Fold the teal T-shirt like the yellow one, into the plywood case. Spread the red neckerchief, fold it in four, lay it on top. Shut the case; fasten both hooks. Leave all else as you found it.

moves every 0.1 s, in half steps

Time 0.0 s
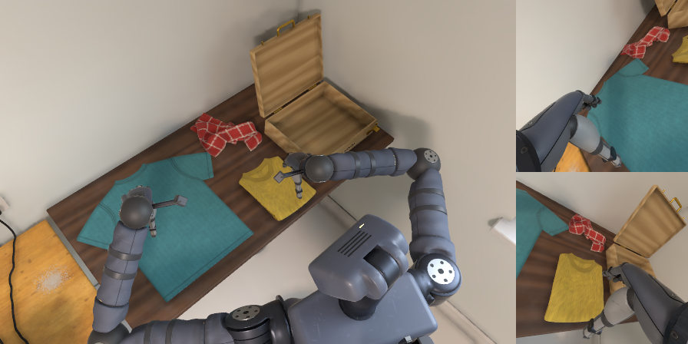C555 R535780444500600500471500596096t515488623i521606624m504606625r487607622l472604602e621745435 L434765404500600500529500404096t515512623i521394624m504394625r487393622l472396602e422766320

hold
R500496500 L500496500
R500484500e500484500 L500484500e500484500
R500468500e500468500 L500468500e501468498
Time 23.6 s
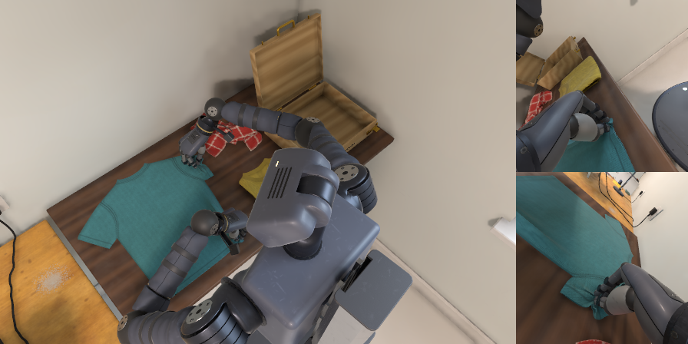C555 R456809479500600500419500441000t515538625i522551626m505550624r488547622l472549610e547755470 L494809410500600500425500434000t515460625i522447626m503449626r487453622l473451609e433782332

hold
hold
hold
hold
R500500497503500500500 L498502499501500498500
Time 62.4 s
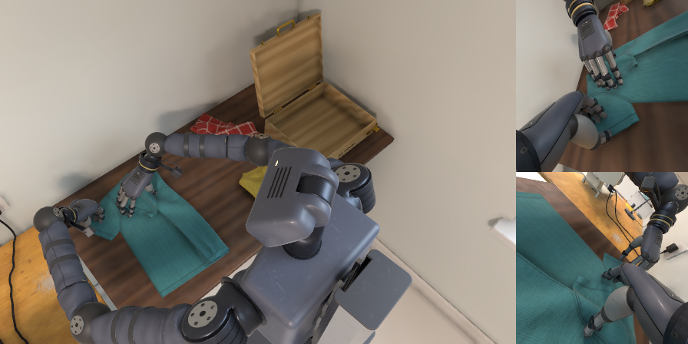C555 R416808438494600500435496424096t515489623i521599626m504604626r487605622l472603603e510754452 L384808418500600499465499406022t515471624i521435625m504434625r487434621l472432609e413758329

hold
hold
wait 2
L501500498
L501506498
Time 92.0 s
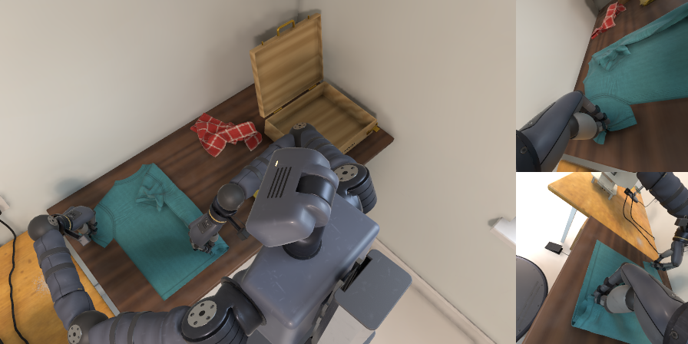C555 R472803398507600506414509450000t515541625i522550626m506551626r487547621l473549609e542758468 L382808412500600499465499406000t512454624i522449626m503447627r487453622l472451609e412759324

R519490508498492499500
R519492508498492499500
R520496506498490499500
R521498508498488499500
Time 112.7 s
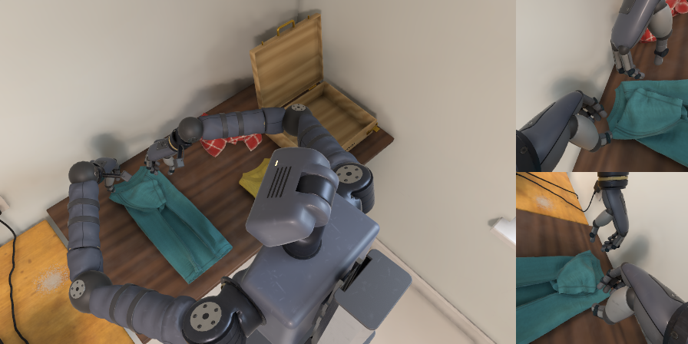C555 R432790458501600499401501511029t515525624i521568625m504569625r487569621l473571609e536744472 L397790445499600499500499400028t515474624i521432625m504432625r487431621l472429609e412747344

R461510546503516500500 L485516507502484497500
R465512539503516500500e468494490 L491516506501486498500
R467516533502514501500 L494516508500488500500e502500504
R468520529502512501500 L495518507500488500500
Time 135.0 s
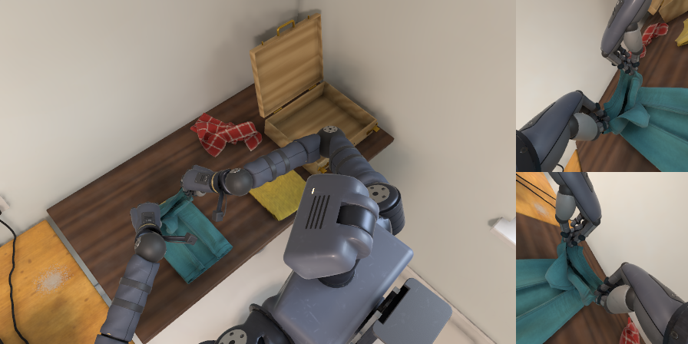C555 R460783431477594526408470524000t514542624i521551626m502549625r488546621l472549609e562751457 L434783406477594526513530405000t515455623i523445627m505456623r487453621l472451609e427757294

B478500500
hold
hold
hold
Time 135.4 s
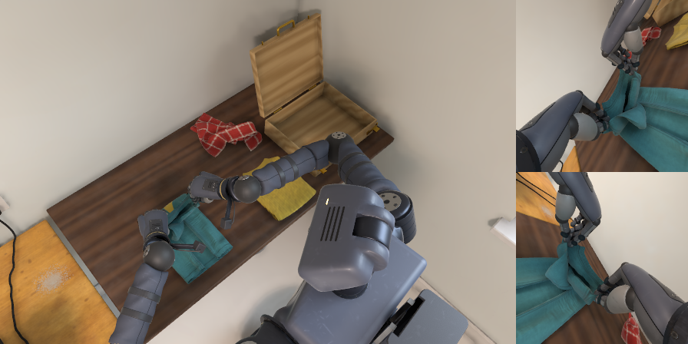C555 R463784428477594525408471525000t514542624i521551626m502549625r488546621l472549609e566751453 L437783402477594526513529405000t515455623i523445627m505456623r487453621l472451609e431757290

hold
hold
hold
hold
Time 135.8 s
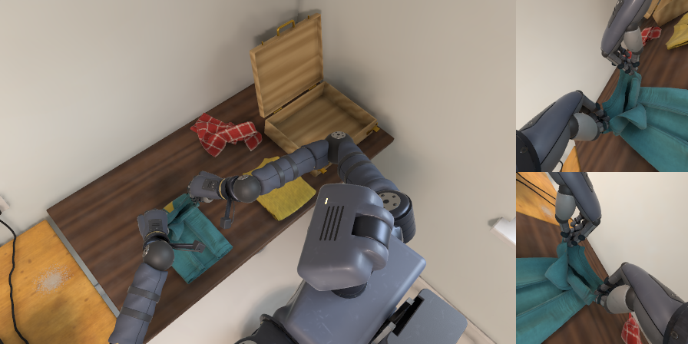C555 R463783428477594525408471525000t514542624i521551626m502549625r488546621l472549609e566751453 L437783402477594526513529405000t515455623i523445627m505456623r487453621l472451609e431757290

hold
hold
hold
hold
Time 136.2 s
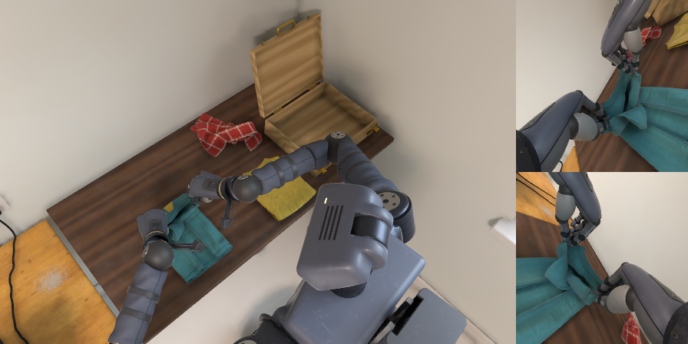C555 R463784428477594525408471525000t514542624i521551626m502549625r488546621l472549609e566751453 L437783402477594526513529405000t515455623i523445627m505456623r487453621l472451609e431757290

hold
hold
hold
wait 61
R505500493502500501500 L505502493502500501500
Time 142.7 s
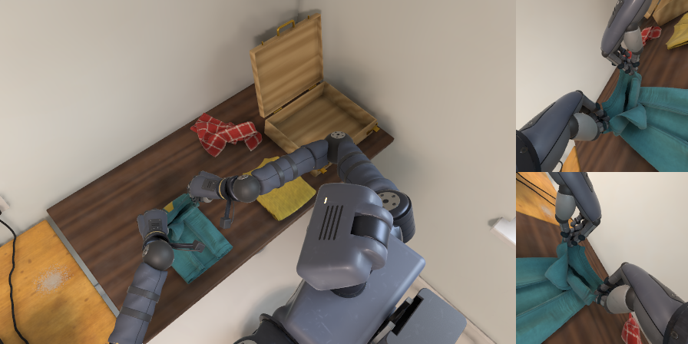C555 R463784428477594525408471525000t514542624i521551626m502549625r488546621l472549609e566751453 L437783403478594526513529405000t515455623i523445627m505456623r487453621l472451609e431757290

R510502485 L511504488
R514504480503498502500 L513506485502502504500
R518506478503498502500 L513506482504502505500
R519508477503500502500 L516510480504502505500
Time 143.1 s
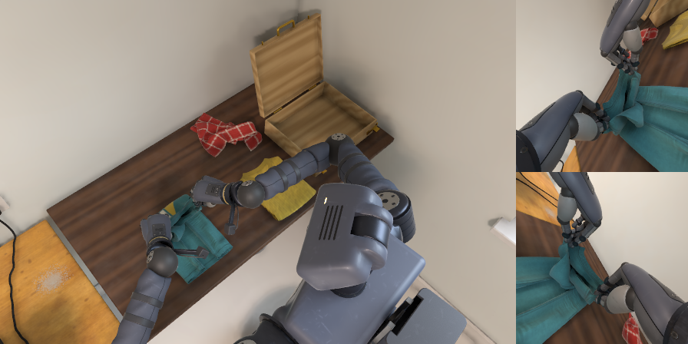C555 R466785424476593527408469523000t514542624i521551626m502549625r488546621l472549609e567753453 L440784399475593528511531406000t515455623i523445627m505456623r487453621l472451609e432758286

R519508477505500503500 L516510480504502505500
R518510474505498503500 L518512478505502503500
R521514473505498503500 L518514478505502503500
R521514473507498505500 L518516478504502505500
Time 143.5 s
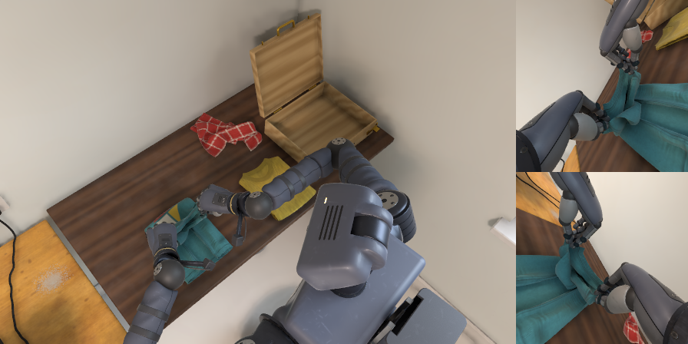C555 R470786420473592530408466521000t514542624i521551626m502549625r488546621l472549609e568757451 L443787395473591531509535407000t515455623i523445627m505456623r487453621l472451609e434760280

R520514475507498505500 L518516478504502505500
R520516475505498503500e505512493 L518516478504502505500
R520518475505500503500 L519516479504502505500
R519518477507500505500 L518518481505500506500
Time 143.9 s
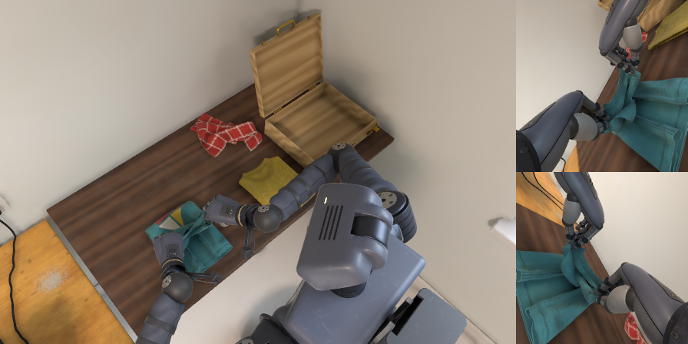C555 R475790414470589534409462519000t514542624i521551626m502549625r488546621l472549609e570761450 L447791390470589535506538408000t515455623i523445627m505456623r487453621l472451609e437762275

R519520477507498505500 L515520481505500506500
R519520479505498503500 L514520483504502505500
R517520483505500503500 L514520483505502503500
R514522483505500503500 L511520484505500503500
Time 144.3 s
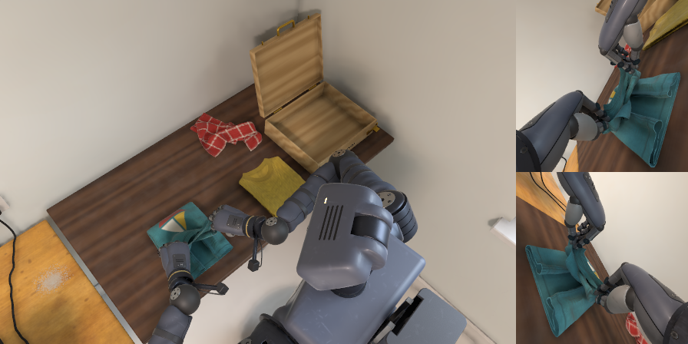C555 R478794409467586538411458516000t514542624i521551626m502549625r488546621l472549609e572765447 L450795387466586538504542409000t515455623i523444627m505456623r487453621l472451609e440765270

R511520484505498503500 L509518487504500505500
R512518486505500503500 L510514490
R510514490503500502500 L508512491503500502500
R506508495e500500500 L506508495
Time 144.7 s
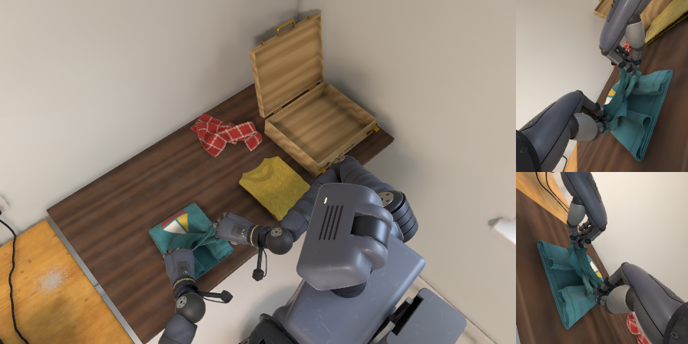C555 R481798406464584540411456514000t514542624i521551626m502549625r488546621l472549609e573769445 L452798384464584541503544410000t515455623i523444627m505456623r487453621l472451609e444767266

R501502498502500501500
hold
hold
hold
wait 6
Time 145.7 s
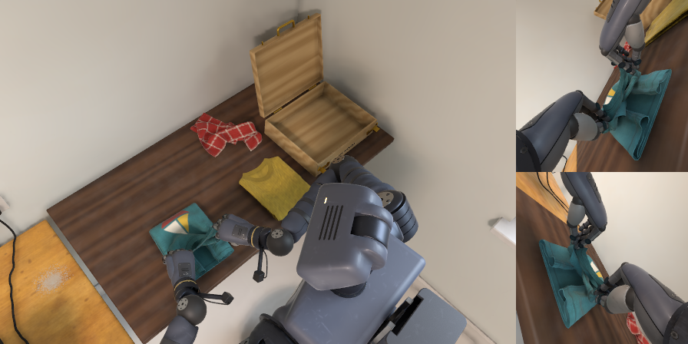C555 R481799406464584541412455514000t514542624i521551626m502549625r488546621l472549609e573768445 L453799384464584541503545411000t515455623i523444627m505456623r487453621l472451609e444767266

hold
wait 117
R503504500505498503500 L503506495504502505500
R505510496510498507500 L507512490508502510500
R508516491513498509500 L510514485509502511500
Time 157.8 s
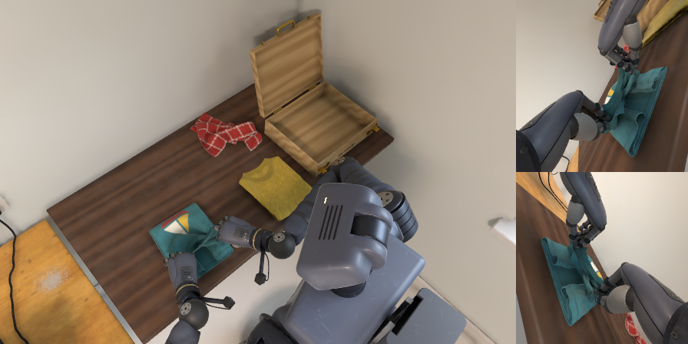C555 R481800405461580544413452511000t514542624i521551626m502549625r488546621l472549609e574769444 L453800383460581544500548412000t515455623i523444627m505456623r487453621l472451609e446768264

R508516491515496510500 L511516484511504512500e524508473
R507516493514496507500 L510516485511504512500e523508474
R506514495511498505500 L511514488510502510500e524510480
R503508495507500505500 Le515508489
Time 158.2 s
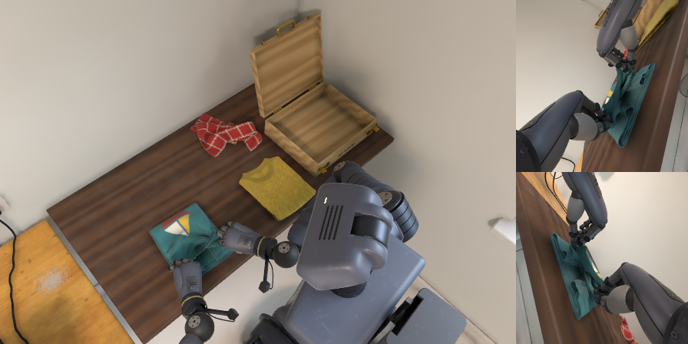C555 R483803404456574551416446504000t513542624i521552626m502549625r488546621l472549609e576772442 L455803380455574551494554416000t515454623i523444627m505456623r487453621l472451609e451770259

hold
hold
hold
L501500498
hold
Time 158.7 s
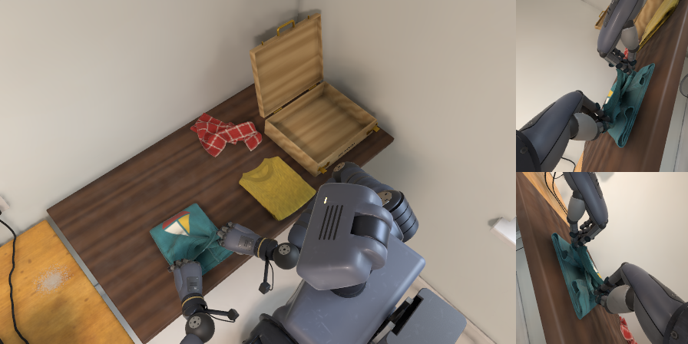C555 R483803404455573551416446504000t513542624i521552626m502549625r488546621l472549609e576773442 L455803380455574551494554416000t515454623i523444627m505456623r487453621l472451609e452771258

hold
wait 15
R503498500t506535480i497478489m503491495r499502500l500501500 L501498498t504469482i496524489m500506496r500499500l500499500
R506498499t504519491i499492496m502499498r499507501l498507501 L503498495t502486492i497512494m499496499r500492501l498493501
R507498497t502496499i499507499m502511500r499518502l499514501 L505498493500500503500t500508500i498496499m499486502r499483502l499486500
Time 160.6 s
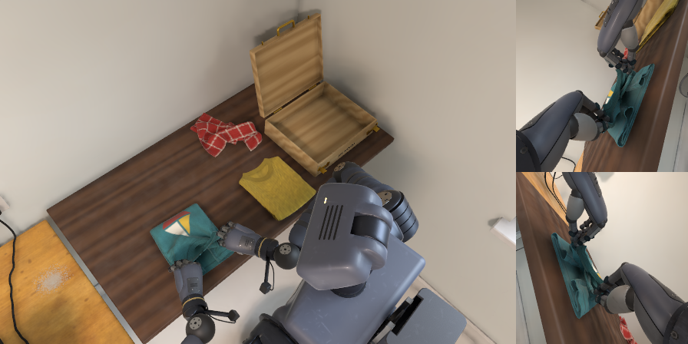C555 R483803404455573551416446504000t514543624i522553626m503551625r487550622l471553609e576773442 L456803379455573551494554416000t515453622i522443627m504454623r487449622l471447610e452770258

R505496496t501486500i499513499m501515500r500514500l500515500 L503496495t500518501i499491498m500482502r500487500l500484500
R505496496t501482501i499513499m501514500r501508499l502508499 L502496494t500521502i499491498m500484502r501492499
R507498497i500510500r501506499l501506499 L502498494t500514502i500492500m500490501r501495499l501493500
R507498497t500495500i500503500m500503500l501504500 L502498494t500505501i500497501
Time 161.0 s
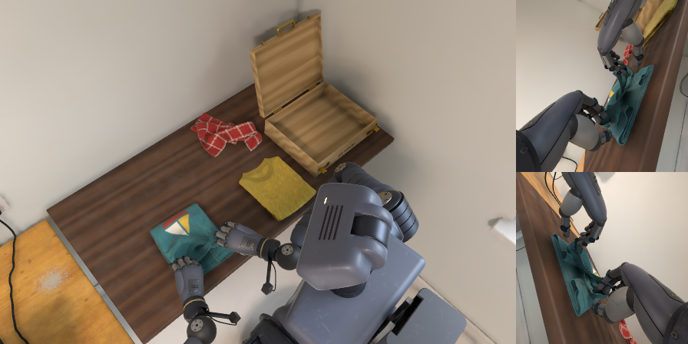C555 R485802403455573551416446504025t515527624i521567625m504567625r488564622l472566609e577773442 L456802378455573551493554416023t515473624i521434625m504436625r488436622l472433610e452770256

R504496498i500499500 L503498495t500500501r500497500
R503498500t500502500m500499500 Lt500499500i500501500
L501500498
hold
hold
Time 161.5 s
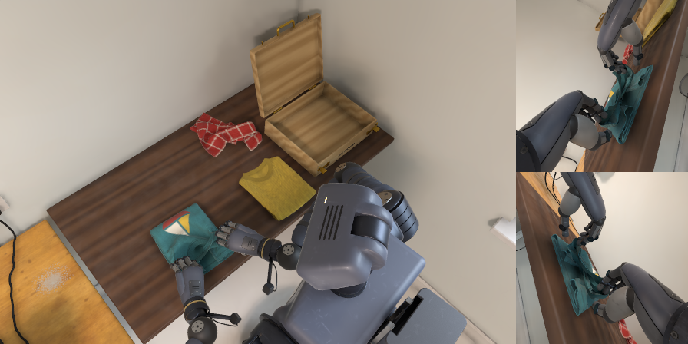C555 R485802403455573551416446504022t515528624i521565625m504566625r488566622l472568609e577773442 L457802377455573551493554416022t515472625i521435625m504435625r488434622l472432610e452770256

R508496491493500495500 L504494491495500494500
R519490484487500491500 L508490481488500489500
R521486483485500487500e497492508 L510486478485502487500
R518486488481500485500 L509482480483502483500
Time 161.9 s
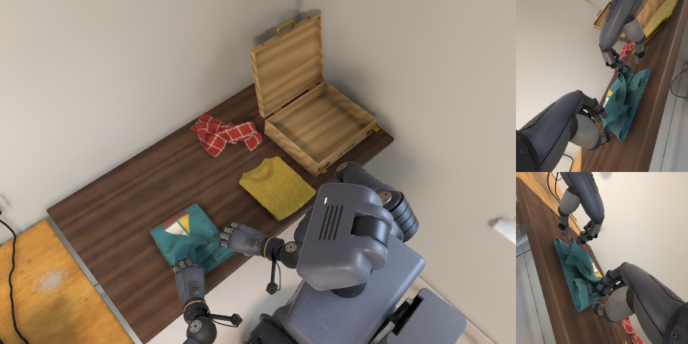C555 R489800400460580545413451508022t515529624i521565625m504566625r488566622l472568609e577772442 L459800374460579546496548413022t515472624i521435625m504435625r488434622l472432610e449765255

R511484491480500484500 L506482485481500482500
R509480494479500481500 L505482489479500481500
R508480496479498481500 L503480492478502482500
R507482497483498483500 L502482494480502484500
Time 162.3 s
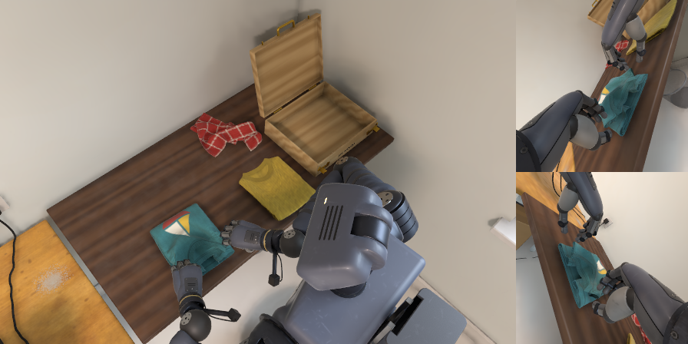C555 R491797398471590532407466514022t515529624i521565625m504566625r488566622l472568609e576769445 L460797371472590533501535406022t515472624i521435625m504435625r488434622l472432610e442758257

R503484500485498487500 L500484497483502486500
R502486501486498488500e491478513 L500486500485502490500
L500492500492500494500
R500496500
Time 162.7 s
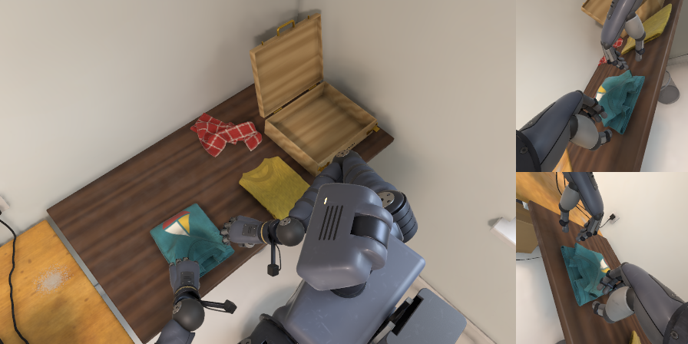C555 R492794398479595523404475515022t515529624i521565625m504566625r488566622l472568609e575765447 L460794370479595524503525403022t515472624i521435625m504435625r488434622l472432610e438755261

hold
hold
R496500502497502498500t500494500i500505500m500505500r500505500l500505500 L498500503498500496500t500504500i500496500m500496500r500496500l500496499
R495498504492502497500t500488500i500512500m500512500r500511500l500512500 L495498507496500492500t500512500i500488500m500488500r500489500l500488500
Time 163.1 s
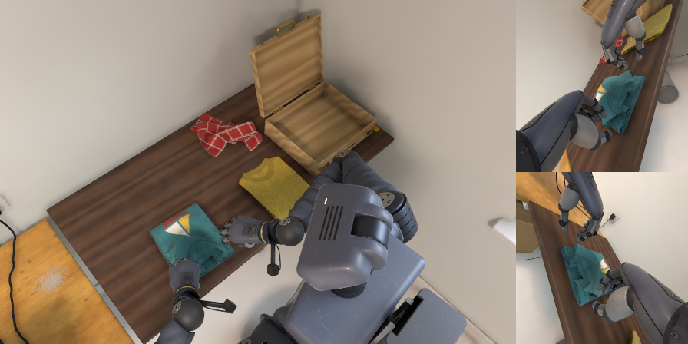C555 R492794398480595522404476516024t515528624i521566625m504567625r488567622l472569609e574765447 L460794370481595523503524403024t515473624i521434625m504434625r488434622l472432610e438755261

R494496505491504499500r500511500 L494496508497500491500r500489500l500489500
R493498507490504498500 L496496509497498491500r500492500
R489498505490504498500 L495496511495498489500
R489496505490504498500 L492498511495498489500
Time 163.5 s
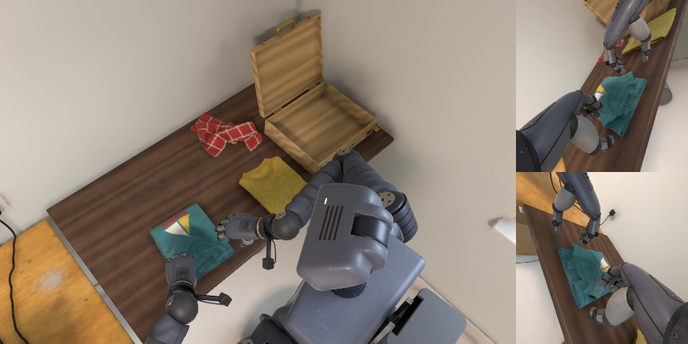C555 R490794399482597515404479521046t515517624i521577625m504578625r488578622l472580609e574764448 L459793372488597520506521402046t515483624i521423625m504423625r488423622l472421610e437754264

R488496506490504498500 L491498513494498491500
R488496506491506496500 L493498514494498491500
R488498506491506496500 L493498514494498491500
R487498505491506496500 L493498514494496491500
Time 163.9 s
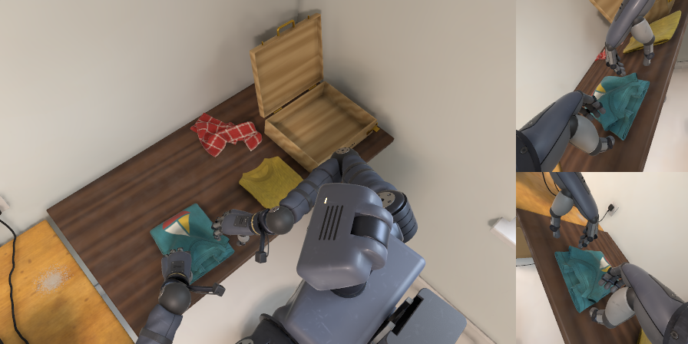C555 R488793400485599508405484526046t515517624i521577625m504578625r488578622l472580609e573764448 L458793375495599515509516402046t515484624i521423625m504423625r488422622l472421610e435754268

R485498507492506494500 L493498514495496494500
R485500507493506495500 L493500514495496494500
R487500505493506495500 L494500515493496495500
R485502507496506495500 L491504516494496498500
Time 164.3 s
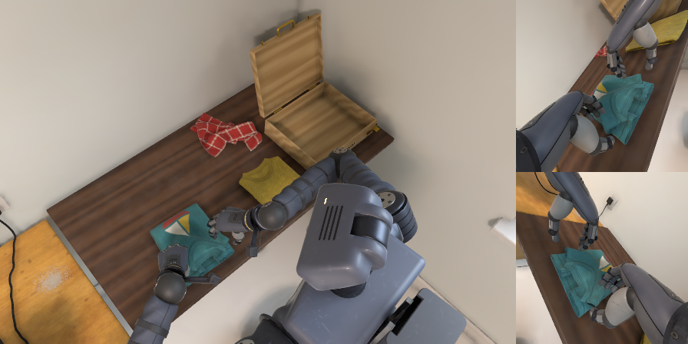C555 R485793401489599503406489531046t515517624i521577625m504578625r488578622l472580609e570763448 L456793378499599510513511401046t515484624i521423625m504423625r488422622l472421610e433755273

R483510507497508493500 L493512517494496498500e495504525
R479518505497508493500 L491520516493496500500
R482524505499506494500 L494524513494496501500
R489526502499504494500e491504496 L496524509497498500500
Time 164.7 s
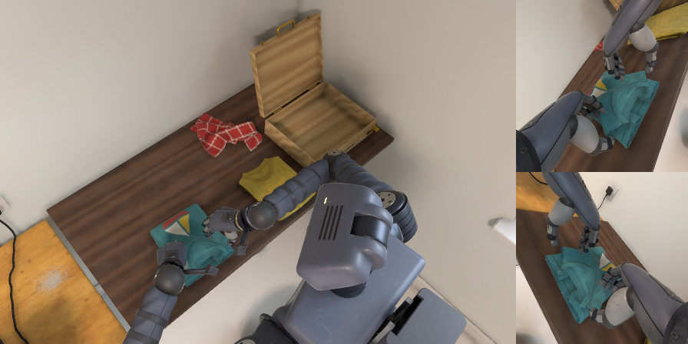C555 R481797402495600502407494536046t515517624i521577625m504578625r488578622l472580609e566765446 L454797381499600506516506401046t515484624i521423625m504423625r488422622l472421610e433757278

R496524502e500502497 L499524504
R500524500e507506497 L500522500
R501524498 L501522498
R500522500 L500522500
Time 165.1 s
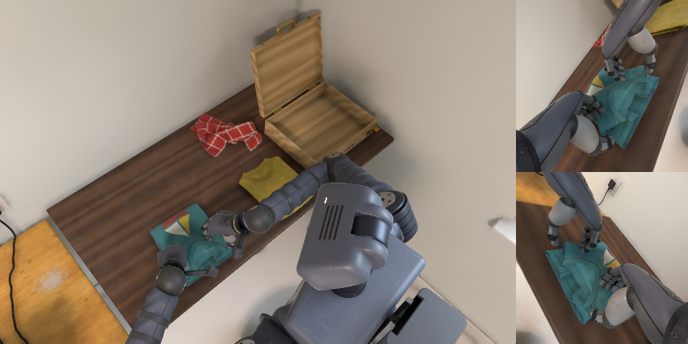C555 R480802402496600502407496537046t515517624i521577625m504578625r488578622l472580609e566766445 L454802381499600505516505401046t515484624i521423625m504423625r488422622l472421610e434759278

R500520500 L500520500
R502518501 L500518500
R502516501 L500516500
R500514500 L500512500
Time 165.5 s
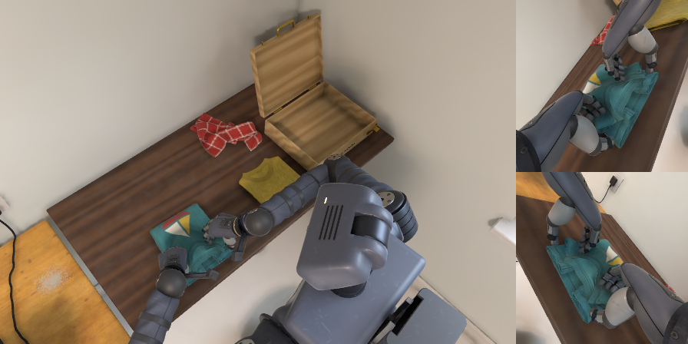C555 R480806402496600502407496537046t515517624i521577625m504578625r488578622l472580609e567767445 L454806382499600505516505401046t515484624i521423625m504423625r488422622l472421610e435761278

R500510500 L500508500
hold
R500500500
Rm500500501
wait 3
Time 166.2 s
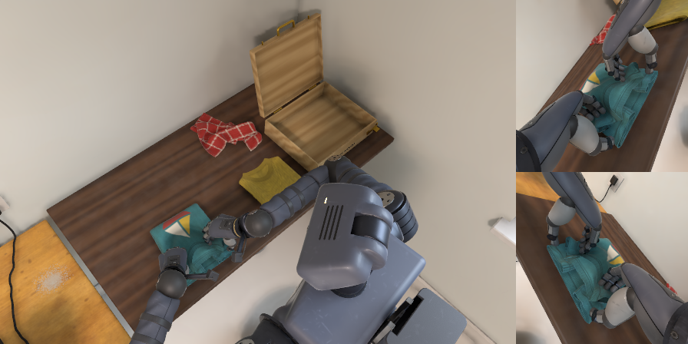C555 R480807402496600502407495537046t515516624i521577625m504577626r488578622l472580609e568768444 L454807382499600505516505401046t515484624i521423625m504423625r488422622l472421610e435761277

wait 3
R500506500 L500504500
R500508500i500500501 L500508500
R500508500
L500504500
